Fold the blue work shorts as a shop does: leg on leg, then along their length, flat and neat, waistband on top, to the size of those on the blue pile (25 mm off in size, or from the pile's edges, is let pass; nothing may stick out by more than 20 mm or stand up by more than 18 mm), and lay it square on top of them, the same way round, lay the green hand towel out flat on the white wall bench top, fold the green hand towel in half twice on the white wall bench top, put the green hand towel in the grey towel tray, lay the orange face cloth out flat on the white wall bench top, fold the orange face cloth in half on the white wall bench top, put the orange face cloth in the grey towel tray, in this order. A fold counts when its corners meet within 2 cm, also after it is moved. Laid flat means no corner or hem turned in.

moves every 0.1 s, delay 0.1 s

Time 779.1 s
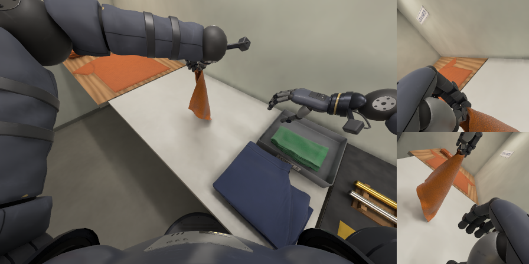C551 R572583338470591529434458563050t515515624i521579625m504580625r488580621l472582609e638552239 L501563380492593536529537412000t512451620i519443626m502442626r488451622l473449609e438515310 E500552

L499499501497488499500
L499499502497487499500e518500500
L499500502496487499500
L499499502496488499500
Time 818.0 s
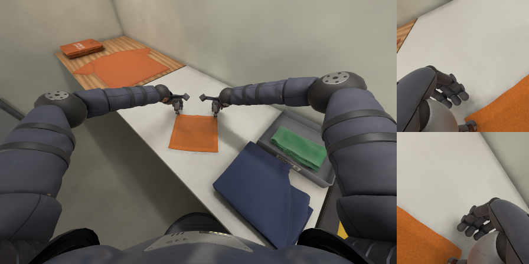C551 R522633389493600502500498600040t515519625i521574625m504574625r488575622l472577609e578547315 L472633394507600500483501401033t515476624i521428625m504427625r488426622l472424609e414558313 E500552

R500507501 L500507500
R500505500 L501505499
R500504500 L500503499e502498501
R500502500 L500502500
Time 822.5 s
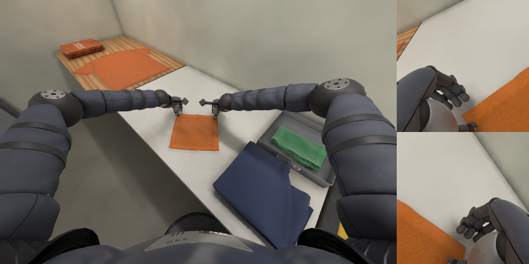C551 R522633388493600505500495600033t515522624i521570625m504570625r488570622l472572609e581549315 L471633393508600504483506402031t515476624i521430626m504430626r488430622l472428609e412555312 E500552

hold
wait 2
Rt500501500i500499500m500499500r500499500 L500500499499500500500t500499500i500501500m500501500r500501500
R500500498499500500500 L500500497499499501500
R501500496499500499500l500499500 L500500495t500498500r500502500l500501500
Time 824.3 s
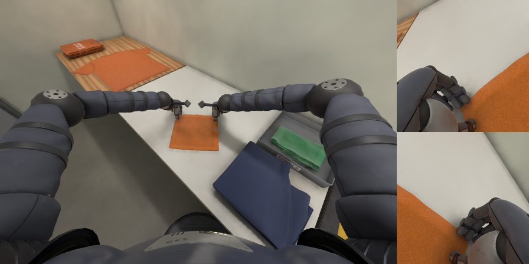C551 R523636385496600502500498600024t515528625i521567625m504566625r488567622l472570609e580550315 L471636389504600502486502401025t515473624i521434625m504433625r488433622l472431609e413556312 E500552

Rt499497501
Rt499497501
Rt499497501m500501501
R500502500t500502499m500500501r500495500l500495500 Lt500498500i500501500r500505500l500506500
Rt501510497i500496499m500498499r500494500l500494500 Lt501489498i500505499m500502500
Rt501517495i500492498m500496498 L499503500t501482495i500509498m500504499
R500503500t501517495i500492498m500495498 Lt502481494i500509497m500505498r500503500
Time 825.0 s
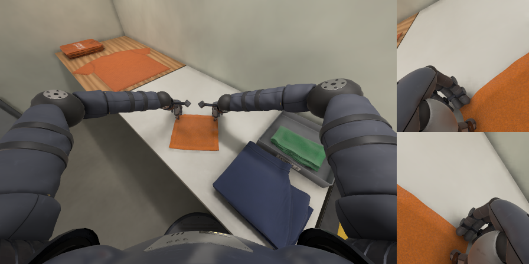C551 R523636385496600502500498600014t516535622i521564624m504565624r488562622l472564609e580550315 L471636389504600502486502401014t516465623i521438624m504435625r488437622l472436609e413556312 E500552

L500503501t501489497i500506499m500504499r500503500l500502500
Rt500503499r500499500l500499500 L500502500t500500501i500501500m500502500
R500502500t500498502i500500501m500500501l500498500 Lt499505502i500499501m500500501r500502500l500502500
Rt500494503i500501501r500498500 L500503500t499506502m500500501r500502500l500502500
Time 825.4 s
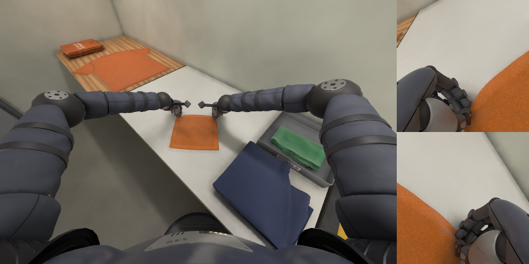C551 R523636385496600502500498600002t516544620i521560623m504561623r488561622l472563609e580550315 L471636389504600502486502401002t516457621i521442624m504438624r488440622l472438609e413556312 E500552

R500502500t500493503i500502501l500498500 Lt499506502r500502500l500502500
R500503500i500502501r500497500l500498500 Lt499506502i500498501
Rt499495502 Lt500506502i500497501
R500504500i500502501m500501501 L500504500t500506502r500501500l501501500
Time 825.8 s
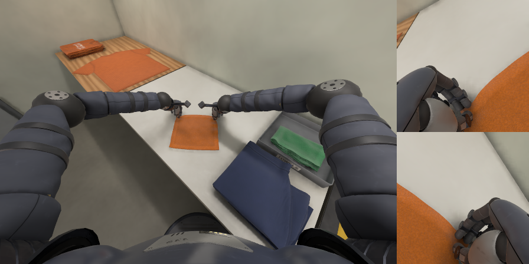C551 R523636386496600503500497600007t515539623i521560624m504561624r488558622l472560609e580550315 L471636390504600502486503401007t516461622i521440624m504438625r488443622l472440609e413556313 E500552

Rt499495501 Lt500506502
Rl500499500 Li500498501
hold
Rt500495502r500502500l500502500 Lt500506502i500498501m500499500r500497500l500498500
Rt500497501m500502501r499500500l501500500 Lt500504501r500499500l499500500
Rt501503500i500499500m500500501 Lt500498500i500501500m500501500
R500505500t501509497i500495499m500498500r500499500 Lt501493498i500504499m500503499r500502500l500501500
Rt501509497l500499500 Lt501492497i500505498r500501500
Rt501512496i500493498m500497499r501499500 L499504500t501488496i500507498m500504499r500501500l501501500
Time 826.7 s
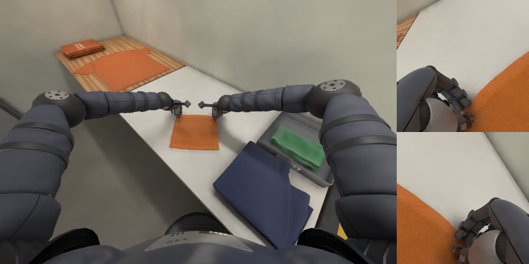C551 R523636386496600503500497600002t516542622i521558624m504560624r487558622l473560609e580550315 L471636390504600502486503401003t516459622i521442624m504439624r488442622l472441609e413556313 E500552

Rt501510496i500495498m500497499l500499500 Lt501490496m500504499r500501500l500501500
Rr500498500l500499500 L499504500i499506498
Ri499495498l500498500 Lt501490496i499507498m500504499r500501500l500501500
Rm500497500 Lr500501500
L500505500
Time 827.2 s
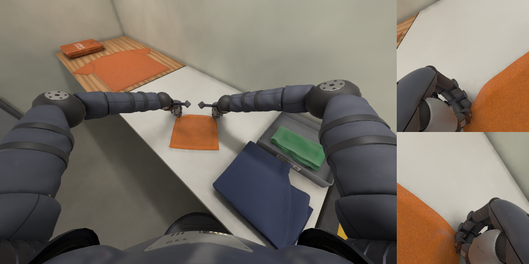C551 R523637386496600503499497600000t517547620i520556623m504557624r488556622l473557609e580550315 L471637390504600502486503401000t516456621i521443624m504441624r488444622l473442609e413556313 E500552

Lt501489496i500507498m500504499r500501500l500501500
Rt500507497 Lr500501500
Rr500499500 Li500508498l500501500
Ri500494498 Lm501505498r500501500l500501500
R501505500 Lt501488495i499508497r500501500l500501500
Lr500502500l500501500
hold
Rt501508497 L499505499i500508497
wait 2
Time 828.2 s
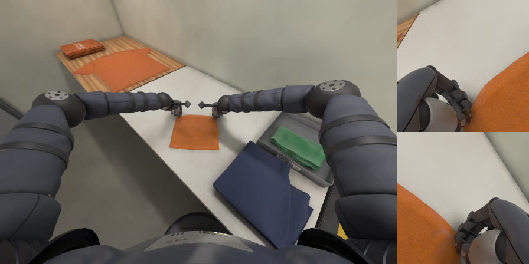C551 R523637386496600503499497600000t516547621i520556624m504557624r488555622l473557609e580550315 L471636390504600502486503401000t516456622i521443625m504442625r488447622l472444609e413556313 E500552

R500502500m500498499l500499500 L500503500
R500500500i500493498 L500500500
R500498500 L500498500
R501496500r500499500 L500496500
R500494500m500497500 L500494500
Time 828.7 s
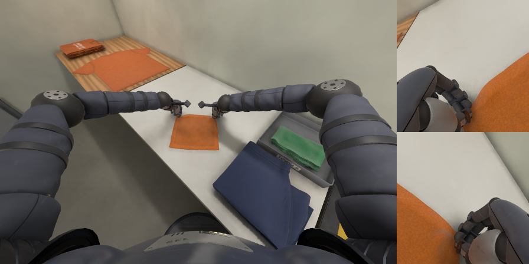C551 R523636385497600502500498600000t516547621i521556624m504556623r488555622l473556609e581550315 L471636389504600502486502401000t516456622i521443625m504442625r488447622l472444609e412556312 E500552

R500493500 L500493500
R500493500t501508497l500499500 L500494500
R500494500i499492498r500499500 L500495500m500505498
Rt499494504i500498501m500498502r500495500l500495500 L500497499
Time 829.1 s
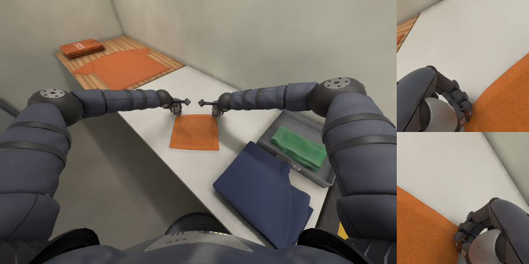C551 R523633385496600502500498600000t515548620i521556624m504554624r488554622l472556609e581548314 L471633389504600502486502401000t516454621i521446624m504442625r488447622l472444609e412554312 E500552

R500499500r500497500l500497500
Rt500496503i500495500m500497501 L500500500l500501500
Rt500498501i500496500m500499500
Rt501508497i500494498m500497498
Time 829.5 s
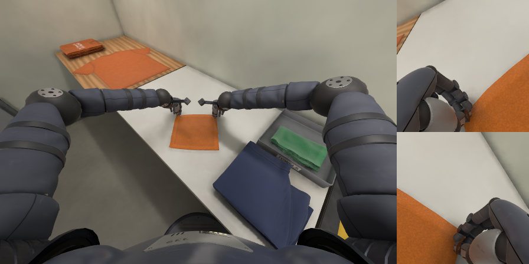C551 R523633385496600502500498600000t515542624i521554626m504552625r488550622l472552609e581548314 L471633389504600502486502401000t516454621i521446624m504442625r488447622l472445609e412554312 E500552

Rt502516494i499491496m501495498
Rt502513495i499494497m501497498r500501500l500501500 Lt501492497i499505498r500499500l500499500
R500502500t501505499i499497499m500499500r500502500l500502500 L500502500t499500500i500501500m500502499r500497500l500497500
R500503500t501490501i500506500m500508501r500508500l500509500 L500503500t499511502i500495501m500498500r500492500l500494500
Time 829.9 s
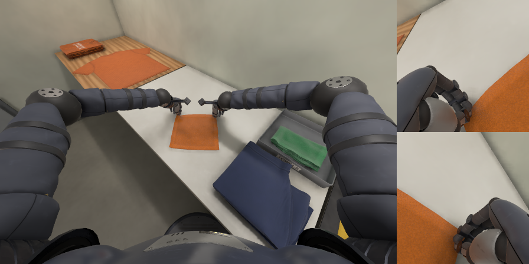C551 R523633385496600502500498600000t514545623i521554625m504551625r488551622l472553609e581548315 L471633389504600502486502401000t516454621i521445624m504442625r488446622l472444609e412554312 E500552

R500503500t500489501i501507501m500506501r500508500 L500503500t499511503i500496501m500499500r500495500
R500502500t500488500i501508500m500508500r500508500l499509500 L500502500t499517503i500491501m500493501r500491500l500493500
Rt500490500i500507500m500508500r500508500l500507500 Lt499510502l500493500
Rl500506500 Li500495500
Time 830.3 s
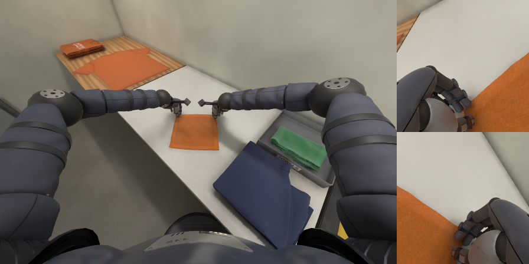C551 R523634385496600502500498600013t515533624i521562626m504560625r488561622l472563609e581549315 L471634389504600502486502401018t515470624i521437625m504437625r488437622l472436609e412555312 E500552

Lt500501500m500499500
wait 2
Rt500497500i500503500m500503500r500503500l500503500 Lt500503500i500497500m500497500r500497500l500497500
R500499500t500499500i500501500m500501500r500501500l501500500 L500499499t500501500i500499500m500499500r500499500l500499500
R500498500t500494500i500506500m500506500r500506500l500505500 Lt500506500i500495500m500494500r500494500l500494500
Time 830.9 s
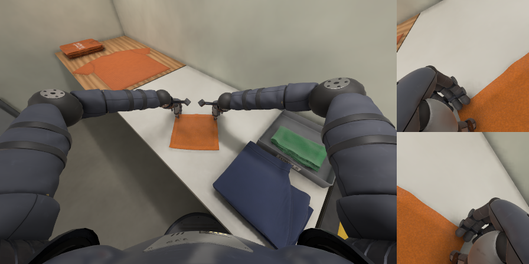C551 R523634385496600502500498600023t515528624i521566625m504566626r488566622l472569609e581549315 L471634389504600502486502401023t515472624i521434625m504434626r488433622l472432609e412555312 E500552

Rl500504500 L500498500r500496500
hold
hold
hold
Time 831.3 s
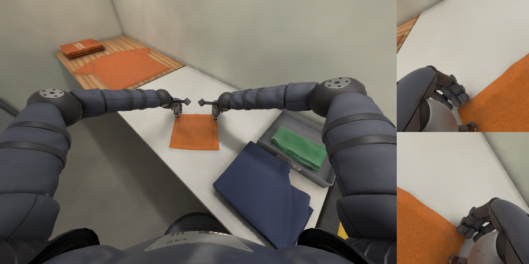C551 R523634385496600502500498600033t515523624i521570625m504571626r488571622l472573609e581549315 L471633389504600502486502401032t515477624i521430625m504429626r488429622l472427609e412555312 E500552

Rm500501500l500501500
R500499499t500497500i500503500m500503500r500503500l500503500 Lt500503500i500497500m500497500r500497500l500497500
Rt500499500i500501500m500501500r500501500l500501500 L500499500t500501500i500499500m500500499r500499500l501500500
R500499500t500494500i500505500m500505500r500505500l500505500 Lt500506500i500494500m500495500r500494500l500495500
R500499500t500499500i500501500m500501500r500501500l500501500 L500498500t500501500i500499500m500499500r500499500l500499500
R500498500t500494500i500506500m500506500r500506500l500506500 Lt500506500i500494500m500494500r500494500l500494500
hold
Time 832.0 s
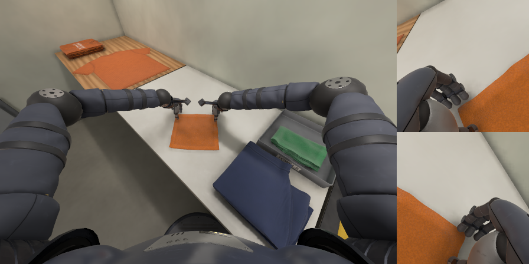C551 R523633385496600502500498600040t515519624i521574625m504574626r488575622l472576609e581548314 L471633389504600502486502401039t515480624i521426625m504426625r488425622l472424609e412554312 E500552

L500499499
hold
hold
hold
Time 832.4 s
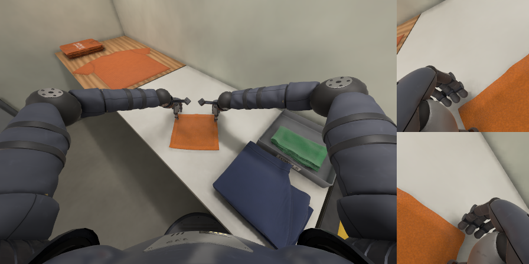C551 R523633385496600502500498600048t515515624i521578625m504579626r488579622l472581609e581548314 L471633389504600502486502401047t515484624i521422625m504422625r488421622l473420609e412554312 E500552

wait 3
R499500503499500500500 L500501502499500500500i500499500m500499500l500499500
R499501507498499501500l500501500 L500501503t500501500r500499500
R499501509 L500501504498501499500
R499501509498499501500t500499501i500501500m500501500r500501500 L500501504498501499500l500499500
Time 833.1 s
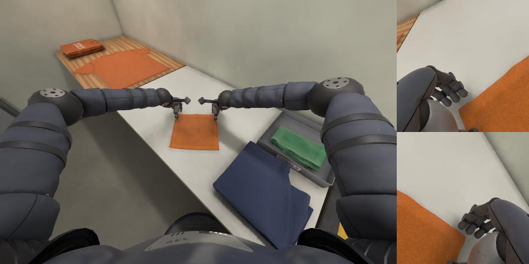C551 R523633388496600500499500600048t515515624i521578625m504579626r488579622l472581609e580549315 L471633390504600500486500401048t514485624i521421625m504421625r488421622l473419610e413555312 E500552

R498501508 L500501504498501500500
R499501507498500501500t500499500 L500502503498501500500
R500504504 L500504502
R500506502 L500505501
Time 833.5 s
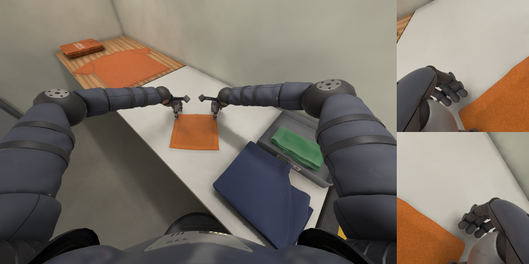C551 R522634390494600497498503600050t515514624i521579625m504579626r487580622l472581609e578551316 L471634391505600497485498401049t514485624i521421625m504421625r488421622l472418610e414556313 E500552

R499506500 L501505500
R500504500 L500505500
R500503500 L500504499
R500502500 L500502499
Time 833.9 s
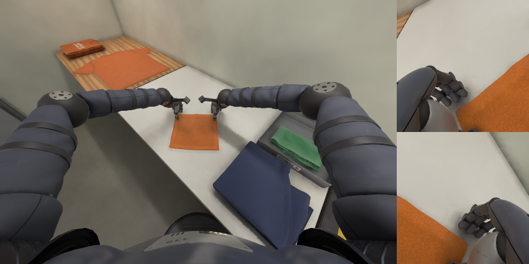C551 R522636391494600498498502600051t515514624i521579625m504579626r487580622l472581609e577552316 L471636391505600497485498401049t515485624i521421625m504421625r488421622l472418610e415557313 E500552

R500502499 L500502500
Rt501501500 Lt501501500
hold
Lt501501500
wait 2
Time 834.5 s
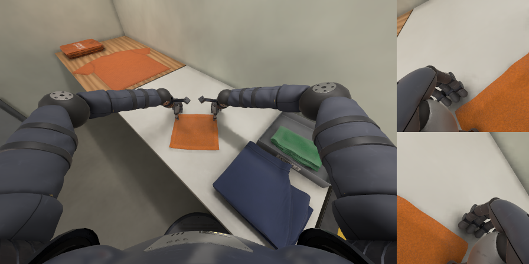C551 R522636391494600498498502600050t515514624i521579625m504580626r487580622l472581609e577552316 L471636392505600497485498401049t515485624i521421625m504421625r488421622l472418610e415557313 E500552

R500502499t500503500i500498500m500499500r500494500l500494500 L500501499t501497500i500501500r500506500l500506500
R500502498t501511499i500494499m500497499 L500501497t501490499i500505500m500502500
R500502497t502522496i500488498m500493498 L499502497t502478496i500511499m500506499
R500502497t502525495i500487498m500492499r500497500l500498500 L499501497t502476495i500513498m500507499r500503500l500503500
R501501497t502528491i500485497m500490498r500496500l500496500 L499501498t500501501i500502500m500504500
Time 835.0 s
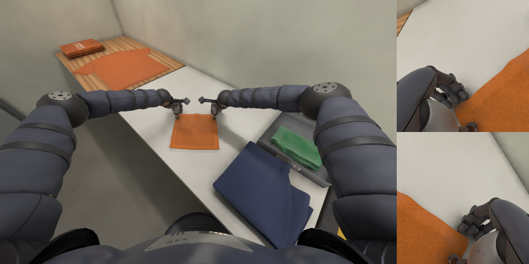C551 R522637390494600497498502600024t516532621i521569624m504574624r488574622l472576609e578552316 L471636390505600497484498401024t516468622i521431624m504426624r488427622l472424610e414557313 E500552

R501500497499500500500t502524491i499485496m500489498r500494500l500494500 L500501498499500500500t499503502i500501501r500505500l500505500
R500500497t501516494i499488497m500490498r500493500l500493500e500497500 L500500497t500492498i500507499m500504500r500505500l500505500
R500500498t501509497r500493500l501494500e498496501 L499501496t502475490i499516496m500508498r500505500l500505500
R500500497t501506498i500490498m500496500r500494500l501494500 L499501497t503471488i499517495m500510498r500504500l500504500
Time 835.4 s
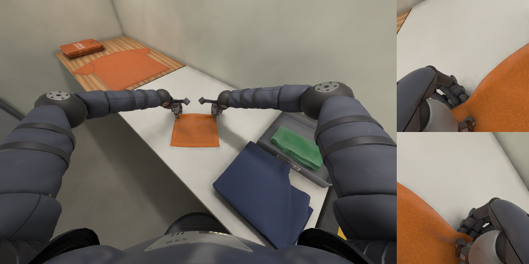C551 R522637388494600497498503600003t516546618i520563623m504564622r488566622l472568609e578551316 L470637389505600496485497401010t516460620i521438623m504431624r488432622l472430610e413557312 E500552

R500500497t501505498r500495500l500495500 L499500498i499513496m500509498r500504500l500505500
R500500497499500500500t501505499i500491498m500497500r500496500l500496500 L500500498499500500500t502484493r500504500
R500500497t501509497i500489497m500495500r500497500l500497500 L500499497t502484492i500514496m501505499r500504500l500504500
R500500498t501511495i500488496m500495499 Lt502483492i500515495m501506499r500504500l500504500
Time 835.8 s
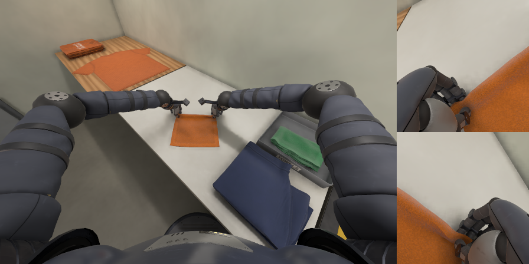C551 R522637387494600496498504600002t517545619i521562624m504562624r488561622l472563609e578551315 L470637388505600495485496401002t516455619i520439624m504437623r488437622l472435610e412557312 E500552

R500500498499500500500t501510496i500488496r500498500l500498500 L499500498t502485494i500514496m500505499r500504500
Rt500507498i499489497m500496499r500498500l500498500 Lt501488495i500512496l500503500
Rt500504499i499491498m501497500 L500500499499500500500t501492497i500510497m500504499r500503500l500503500
Rt500502500i499492498r500498500l500498500 Lt500497499i500508498m500503500
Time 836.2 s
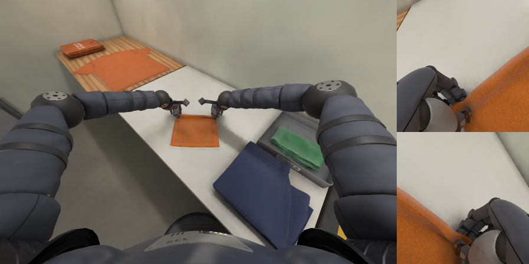C551 R522637386494600495498505600002t517545620i521562625m504561624r488559622l472561609e579551315 L470637387505600495485495401001t517455620i521439625m504437624r488441622l472439610e412557312 E500552

Rt499499501i500493499m500498500r500498500l500498500 Lt499501501i500506499m500501500
Rt499497502i500495499r500498500 Lt499503502i500505499
Rt499500500i500494498 Lt499499500i500506498r500501500
Rt500509497i500490497m500496498r500498500l500498500 Lt501490497i499510497m501504499l500501500
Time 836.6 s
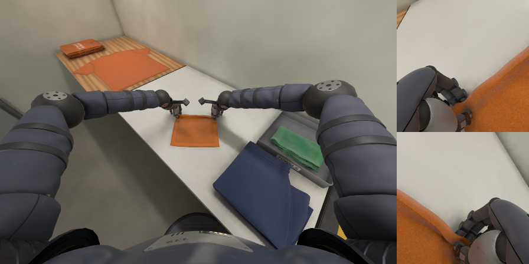C551 R522637386494600495498505600003t516542621i521559625m504560625r488556622l472558609e579551315 L470637387505600494485495401003t516457622i521440625m504438624r488442622l472440610e412557312 E500552

Rt501515494i500488496m501494498 Lt502481491i499515495m501506498
Rt503525487i499482493m501492496 Lt503476487i499518493m501508497
Rt503526487m501492497 Lt503475486i499519492m500508497r500501500l501501500
Rm500492497
R501501500t503526486i499481492r500499500l500499500 Lt503475486m500508497r500502500l500501500
Rt503526486i499480492m500491496r500498500l500498500 Li499519492l500501500
Lt503475486
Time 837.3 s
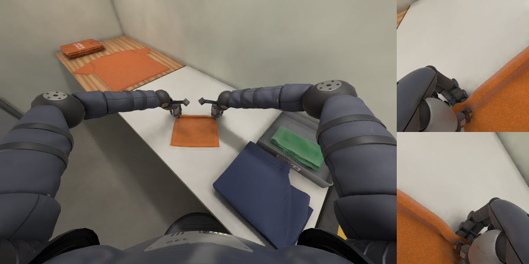C551 R522637386494600495498505600000t516543622i520560625m504558625r488554622l472556609e579551315 L470637387505600494485495401001t517456621i521440625m504440624r488444622l472442610e412557312 E500552

Rt504527486i500479492 Li499520492l500501500
Rr500499500 Lm500508497
Rm501491496l500499500 Lt502474486
Rt504527485r500499500 Lr500501500
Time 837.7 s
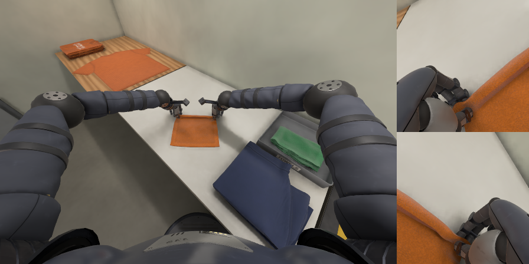C551 R522637386494600495498505600000t515544622i518559626m504557624r488553622l472555609e579551315 L470637387505600494485495401000t518456621i524441625m504442624r488445622l472443610e412557312 E500552

Ri501478491m501490496 Lm501507497l500501500
Rt504528485 Li496520492m501507497
Lt501474486r500501500
Rl500499500
Rr500499500
L500501501l500501500
hold
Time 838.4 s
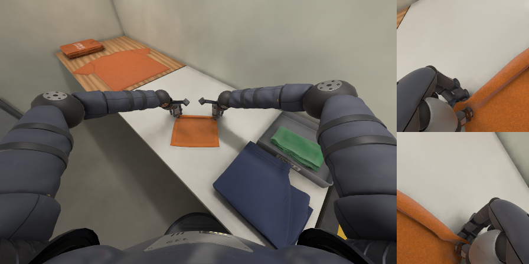C551 R522637386494600495498505600000t514543622i516559626m504557625r488551622l472553609e579551315 L470637387505600494485495401000t518455622i524441626m504442624r488446622l472445610e412557312 E500552

Li496521492m501508497
hold
Lt502473485
R500498500498500499500 L500498500498500501500i498522491r500501500
R500493500495500499500 L500493500495500501500
R500488499495500500500 L500488499495500501500t502472485l500501500e503491502
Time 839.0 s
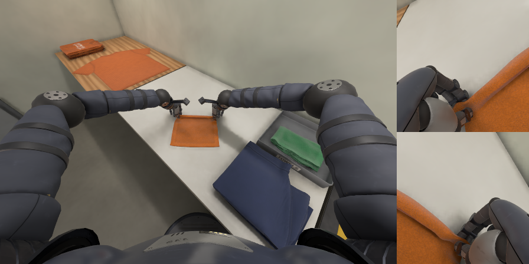C551 R522635386495600492498508600000t514543622i516559626m504557625r488551622l472553609e578550315 L470636387504600491485492402000t519455622i527442626m505443624r488447622l472445610e413556312 E500552

R500487497496499500500 L500486497497500501500m500508497r500501500e502488502
R500487494 L501486494
R499487493 L500488493
R499490491502500500500 L498491492t500471484m500506497r500501500l500501500
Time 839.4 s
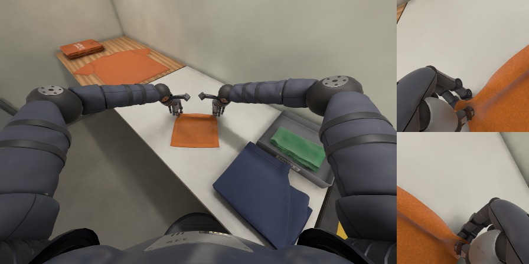C551 R522631384495599488497512599000t514543622i516559625m504556625r488551622l472553609e580547315 L470631385503599488485489402000t520455622i528442626m504446624r488448622l472446610e412552312 E500552

R499491491503500500500 L499490491502500499500
R500492489504500500500 L500492489504500499500
R500493488506500500500 L499493488507499499500i491522491r500501500
R500494487507499500500 L499494487508499499500
